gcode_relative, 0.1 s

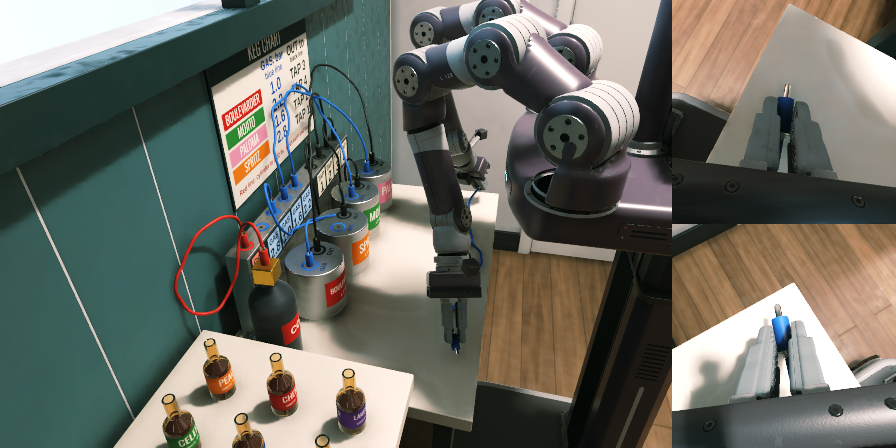R 211 -397 64, -33 -54 -77, -92 38 12, 15. L 209 207 53, -15 58 -80, 96 28 2, 14. Base. Camera 170 891 740, 30 -79 -54, -95 -31 -7

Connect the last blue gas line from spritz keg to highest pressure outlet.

T1 G91 G1 X12.0 Y16.3 Z11.0 A3.0 B-2.3 C-4.1 S0.3
T2 G91 G1 X11.8 Y-1.1 Z13.8 A-3.4 B-1.4 C5.0 S0.2
